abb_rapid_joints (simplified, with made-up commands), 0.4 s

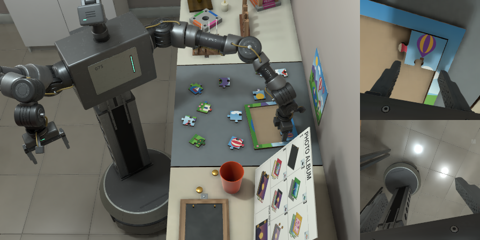R joints -18 141 38 114 -75 46 146, 414 -366 1358, 0 0 -100, 0 -100 0, 110. L joints 86 49 -123 53 -58 18 -12, 548 585 933, 0 0 -100, 92 -38 0, 62. Torso joints 872. Base. Camera 1416 -296 2557, -57 25 -78, 49 87 -8
T_ROB_R: MoveAbsJ [-18.0,140.7,38.2,114.1,-74.6,46.4,146.3], v10, fine, tool0;
T_ROB_R: g_MoveTo 110.0;
T_ROB_L: MoveAbsJ [85.7,49.0,-122.6,53.0,-58.3,18.1,-12.3], v10, fine, tool0;
T_ROB_L: g_MoveTo 61.6;
Set_torso [871.9];
Set_base [0.0,0.0,0.0];

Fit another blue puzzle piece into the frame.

T_ROB_R: MoveAbsJ [-18.0,140.7,38.1,114.0,-74.7,46.4,146.2], v10, fine, tool0;
T_ROB_L: MoveAbsJ [87.2,56.4,-114.2,80.6,-63.5,2.3,26.2], v300, fine, tool0;
T_ROB_L: g_MoveTo 67.6;
